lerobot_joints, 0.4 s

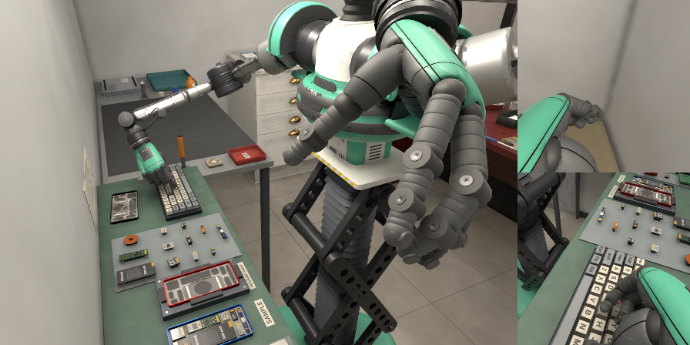R joints 44 51 -52 61 100 -95 -77, 389 -351 50, -43 -9 -90, 3 99 -11, 21, tips 15 22 124, 15 72 125, 6 43 74, -10 40 66, -22 39 59. L joints 51 125 -28 131 -112 75 -46, 376 497 500, 73 6 -68, 4 -100 -5, 96, tips 15 12 123, 21 -106 124, 4 -106 125, -13 -107 122, -28 -104 102. Torso joints 381. Base. Camera 504 666 626, -33 -81 -49, -92 38 -2
{"right_j1.pos": 44.2, "right_j2.pos": 50.9, "right_j3.pos": -51.9, "right_j4.pos": 61.4, "right_j5.pos": 99.6, "right_j6.pos": -95.5, "right_j7.pos": -77.2, "right_grip.pos": 22, "right_thumb_x.pos": 15.1, "right_thumb_y.pos": 21.7, "right_thumb_z.pos": 124.3, "right_index_x.pos": 15.1, "right_index_y.pos": 72.2, "right_index_z.pos": 124.8, "right_middle_x.pos": 6.4, "right_middle_y.pos": 43.1, "right_middle_z.pos": 74.0, "right_ring_x.pos": -10.0, "right_ring_y.pos": 40.3, "right_ring_z.pos": 65.9, "right_little_x.pos": -21.6, "right_little_y.pos": 38.9, "right_little_z.pos": 59.4, "left_j1.pos": 50.8, "left_j2.pos": 124.9, "left_j3.pos": -27.9, "left_j4.pos": 131.2, "left_j5.pos": -111.9, "left_j6.pos": 74.6, "left_j7.pos": -46.4, "left_grip.pos": 100, "left_thumb_x.pos": 15.0, "left_thumb_y.pos": 12.0, "left_thumb_z.pos": 123.1, "left_index_x.pos": 21.1, "left_index_y.pos": -105.6, "left_index_z.pos": 124.2, "left_middle_x.pos": 3.9, "left_middle_y.pos": -106.2, "left_middle_z.pos": 125.3, "left_ring_x.pos": -12.6, "left_ring_y.pos": -106.9, "left_ring_z.pos": 121.5, "left_little_x.pos": -28.2, "left_little_y.pos": -104.4, "left_little_z.pos": 102.2, "t1.pos": 380.9, "forward.pos": 0.0, "left.pos": 0.0, "turn_left.pos": 0.0}

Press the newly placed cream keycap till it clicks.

{"right_j1.pos": 43.6, "right_j2.pos": 49.2, "right_j3.pos": -52.2, "right_j4.pos": 58.8, "right_j5.pos": 98.9, "right_j6.pos": -94.4, "right_j7.pos": -79.1, "right_grip.pos": 23, "right_thumb_x.pos": 14.7, "right_thumb_y.pos": 22.0, "right_thumb_z.pos": 124.2, "right_index_x.pos": 14.9, "right_index_y.pos": 73.3, "right_index_z.pos": 125.8, "right_middle_x.pos": 6.5, "right_middle_y.pos": 43.2, "right_middle_z.pos": 74.5, "right_ring_x.pos": -10.0, "right_ring_y.pos": 40.4, "right_ring_z.pos": 66.3, "right_little_x.pos": -21.4, "right_little_y.pos": 38.6, "right_little_z.pos": 59.4, "left_j1.pos": 50.1, "left_j2.pos": 124.5, "left_j3.pos": -27.1, "left_j4.pos": 131.2, "left_j5.pos": -112.0, "left_j6.pos": 75.2, "left_j7.pos": -46.2, "left_grip.pos": 100, "left_thumb_x.pos": 15.0, "left_thumb_y.pos": 12.0, "left_thumb_z.pos": 123.1, "left_index_x.pos": 21.1, "left_index_y.pos": -105.6, "left_index_z.pos": 124.2, "left_middle_x.pos": 3.9, "left_middle_y.pos": -106.2, "left_middle_z.pos": 125.3, "left_ring_x.pos": -12.6, "left_ring_y.pos": -106.9, "left_ring_z.pos": 121.5, "left_little_x.pos": -28.2, "left_little_y.pos": -104.4, "left_little_z.pos": 102.2, "t1.pos": 380.7, "forward.pos": 0.0, "left.pos": 0.1, "turn_left.pos": 0.0}
